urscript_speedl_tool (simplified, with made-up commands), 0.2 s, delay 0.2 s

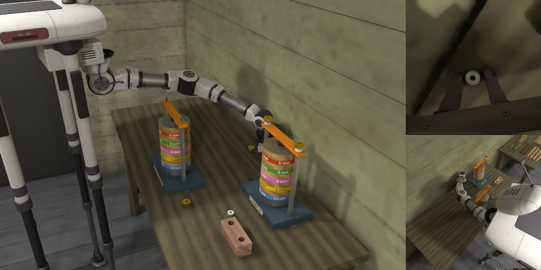R 288 896 1361, 20 98 5, -35 12 -93, 37. Base. Camera 1673, 0 49 87, 100 0 0

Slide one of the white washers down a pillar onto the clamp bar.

speedl(in_tool([0.000, 0.000, 0.000, 0.00, 0.00, 0.00]), a=5)
rq_move(255)
set_base([0.000, 0.000, 0.00])
